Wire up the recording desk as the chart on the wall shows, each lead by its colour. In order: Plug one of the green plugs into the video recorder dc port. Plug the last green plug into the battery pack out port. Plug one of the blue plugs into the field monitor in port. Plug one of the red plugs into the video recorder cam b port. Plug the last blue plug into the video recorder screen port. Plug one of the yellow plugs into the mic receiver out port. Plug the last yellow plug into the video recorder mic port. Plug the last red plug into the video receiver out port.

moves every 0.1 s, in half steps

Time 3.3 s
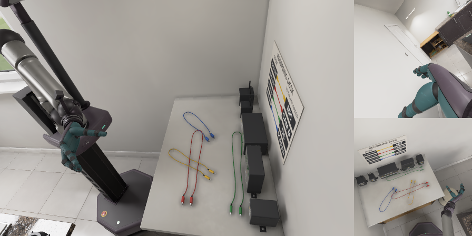C543 R417603338590514459459497409096t515488623i521606624m504606625r487607622l472604602e329547432

R497500499
B502504504
B507513513
B513525525
B519537536
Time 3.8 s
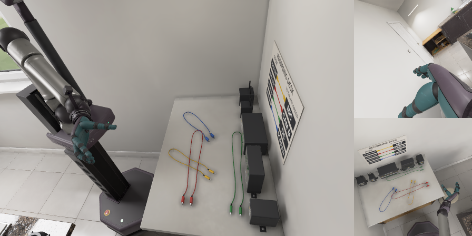C543 R427603347592514464463497407096t515488623i521606624m504606625r487607622l472604602e334547435

R509500506 B523547545
B525553551
B525554554
B525552553
B523548548
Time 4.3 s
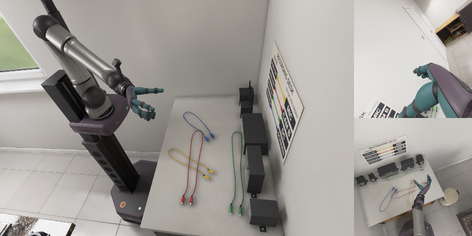C543 R467603389597515482482497402096t515488623i521606624m504606625r487607622l472604602e357547456

B519540540
B514529529
B509517517
hold
hold
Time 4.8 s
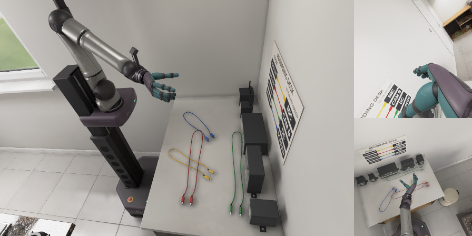C543 R479603407598514489489497401096t515488623i521606624m504606625r487607622l472604602e367547469

hold
hold
hold
hold
hold
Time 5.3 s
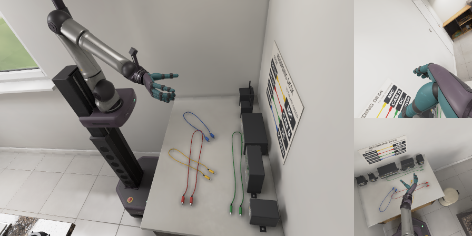C543 R479603407598514489489497401096t515488623i521606624m504606625r487607622l472604602e367547468

hold
hold
Ri498500500m500487500r500495501
Ri496500500m500461491r500472499l501485506
Ri495500500m501444468r501440477l505454502
Rm502455454r502443452l507437477
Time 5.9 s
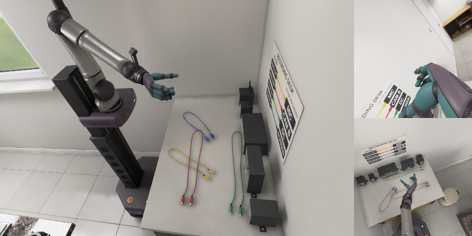C543 R479603407598514489489497401077t515488623i517605624m505555604r485557610l473569608e367547468

Ri498500500m502479461r505469448l506454454
Rm501495480r502494470l504484459
Rr500499493l500500480
Rr500500498l500502495
R501506495499498503500t500509501i500491501r500500497l501500497
